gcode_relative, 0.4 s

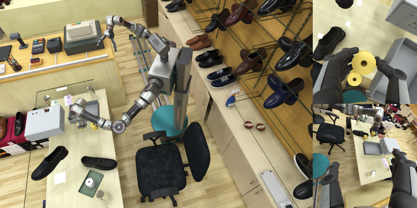R 556 5 567, -7 81 -59, 83 37 41, 126, tips 0 -75 145, 23 74 147, 0 74 147, -23 74 147. L 595 602 246, 22 27 -94, 79 -61 1, 45, tips 0 30 144, 23 -23 145, 0 -33 147, -23 -29 146. Base. Camera -310 1166 1631, 21 -54 -81, -95 -30 -5

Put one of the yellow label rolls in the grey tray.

T2 G91 G1 X55.9 Y-60.2 Z6.0 A0.0 B-0.7 C-0.1 S30.4
